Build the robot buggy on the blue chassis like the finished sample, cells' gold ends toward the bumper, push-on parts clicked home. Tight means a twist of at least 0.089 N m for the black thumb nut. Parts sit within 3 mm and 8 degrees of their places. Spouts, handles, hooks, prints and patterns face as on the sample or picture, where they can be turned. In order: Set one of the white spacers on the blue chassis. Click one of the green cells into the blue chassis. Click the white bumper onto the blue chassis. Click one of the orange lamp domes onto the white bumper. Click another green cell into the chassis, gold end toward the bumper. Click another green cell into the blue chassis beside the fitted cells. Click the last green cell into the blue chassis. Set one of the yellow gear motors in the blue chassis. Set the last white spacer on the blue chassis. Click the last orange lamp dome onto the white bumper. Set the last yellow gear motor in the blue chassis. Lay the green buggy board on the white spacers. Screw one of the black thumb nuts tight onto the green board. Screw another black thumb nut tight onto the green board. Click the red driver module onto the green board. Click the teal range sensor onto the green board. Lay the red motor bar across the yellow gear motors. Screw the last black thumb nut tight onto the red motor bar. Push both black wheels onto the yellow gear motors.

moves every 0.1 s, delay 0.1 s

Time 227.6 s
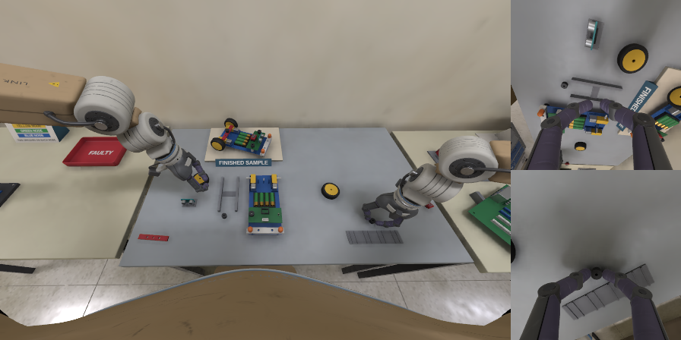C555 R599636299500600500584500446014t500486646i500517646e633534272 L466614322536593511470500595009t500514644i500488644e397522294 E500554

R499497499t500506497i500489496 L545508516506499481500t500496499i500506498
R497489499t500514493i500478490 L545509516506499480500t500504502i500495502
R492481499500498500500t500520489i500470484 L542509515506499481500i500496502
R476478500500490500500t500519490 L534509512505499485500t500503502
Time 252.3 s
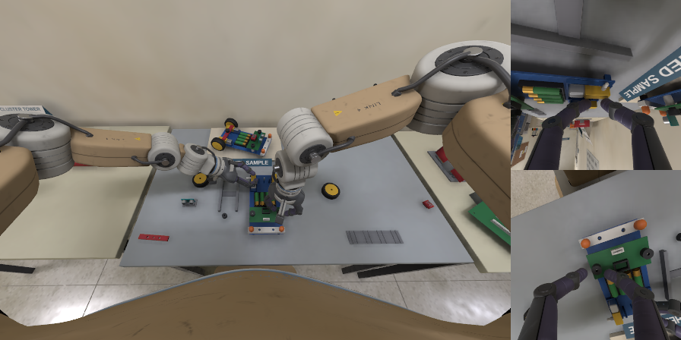C555 R521622300500600500403500524024t500479646i500520647e568528305 L498628335569569522470500595013t500515646i500485647e408549297 E500554

R500499500500443500500
R500499500500442500500
R500499499500443500500
R500499499500443500500e495489498
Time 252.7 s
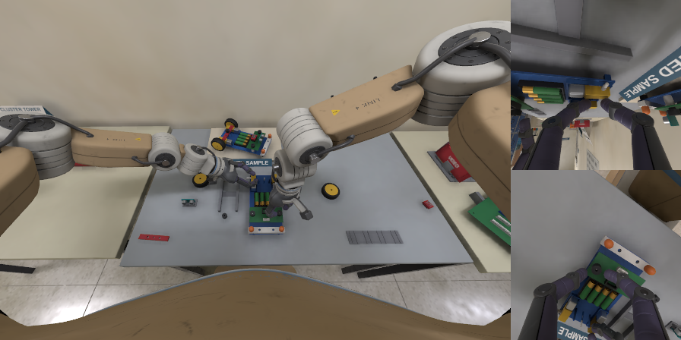C555 R521623301500600500420500440024t500479646i500520647e566523304 L498628335569569522470500595013t500515646i500485647e408549297 E500554

R500499499500443500500
R500498499500443500500
R501498499500443500500e493489497
R501499499500442500500
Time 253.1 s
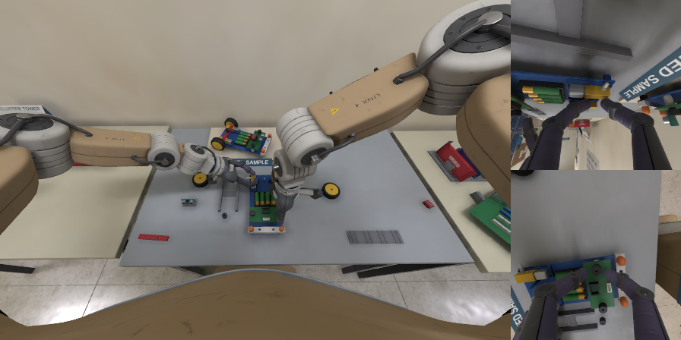C555 R521622301500600500506500400024t500479646i500520647e562517302 L498627335569569522470500595013t500515646i500485647e408549297 E500554

R500499499500443501500
R500499499500443500500e492489496
R501499499500443500500
R500499498500442500500e498497499
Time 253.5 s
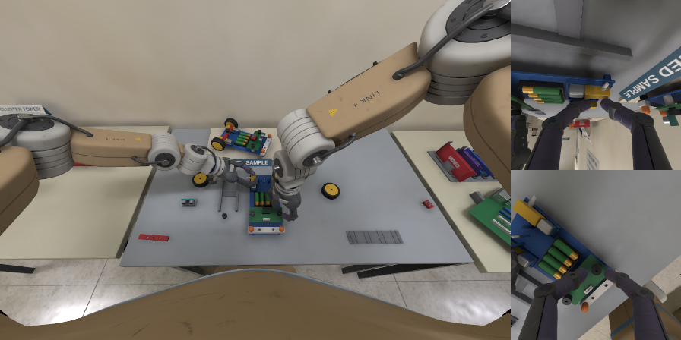C555 R521622301500600500572500431024t500479646i500520647e560514301 L498628335569569522470500595013t500515646i500485647e408549297 E500554

R500499498500443500500
R501499499500442500500e502502501
R501499499500441500500
R501499499500443500500e500500500
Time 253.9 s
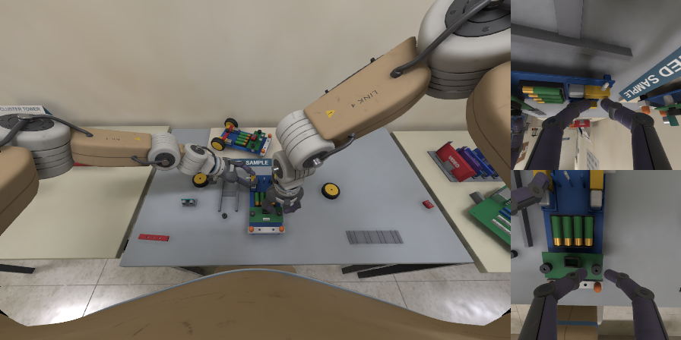C555 R521622301500600500599500512024t500479646i500520647e559513301 L498628335569569522470500595013t500515646i500485647e408549297 E500554

R501499498500443500500 Lt500502502
R501499499500443500500e502502501
R501498499500442500500
R501499499500442500500 Lt500502501
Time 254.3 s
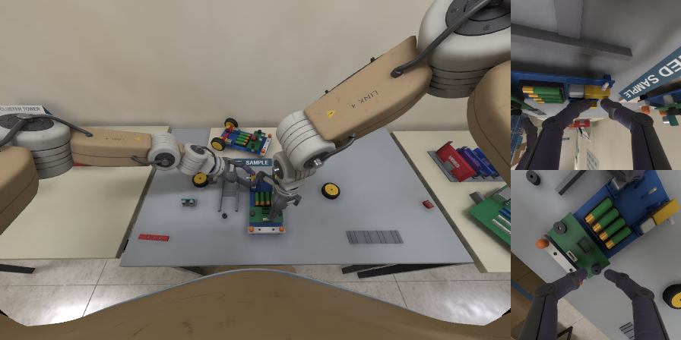C555 R521622300501600500555499584024t500479646i500520647e558512301 L498627335569569522470499595013t500515647i500485647e408549297 E500554

R501499499500447500500
R501499499500467500500
hold
Lt500502500
